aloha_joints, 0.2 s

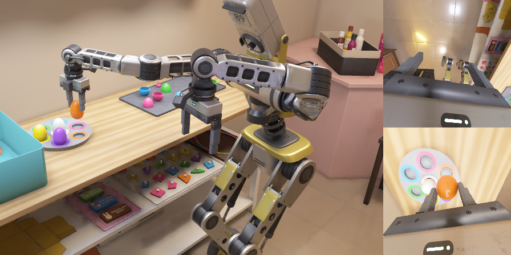R joints 92 6 85 41 92 95 110, 551 -473 151, 0 0 -100, -38 92 0, 51. L joints 131 34 -117 72 -58 99 -148, 499 235 328, 0 0 -100, 0 -100 0, 110. Torso joints 328. Base. Camera 1123 1014 882, -54 -70 -46, -81 59 5
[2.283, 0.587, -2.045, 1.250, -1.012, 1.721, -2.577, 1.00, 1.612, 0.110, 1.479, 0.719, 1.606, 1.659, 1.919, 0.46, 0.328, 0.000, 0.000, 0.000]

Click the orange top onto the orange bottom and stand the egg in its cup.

[2.283, 0.587, -2.045, 1.249, -1.012, 1.721, -2.578, 1.00, 1.599, 0.109, 1.484, 0.723, 1.611, 1.648, 1.918, 0.40, 0.328, 0.000, 0.000, 0.000]
